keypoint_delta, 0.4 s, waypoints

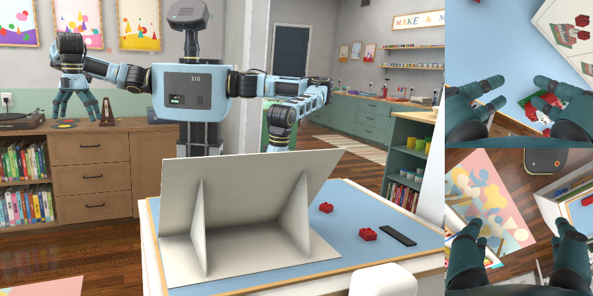R -465 187 993, 0 100 0, 98 0 -17, 112, tips 19 -66 131, 19 66 131, -19 66 131, -19 -66 131. L 177 373 904, -1 100 0, -55 0 -84, 38, tips 19 27 111, 19 -27 111, -19 -27 112, -19 27 111. Base. Camera 460, 1 27 96, 100 -3 0

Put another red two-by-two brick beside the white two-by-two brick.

R500500500 L590502486551500488455499511t500500500i500500500m500500500r500500500
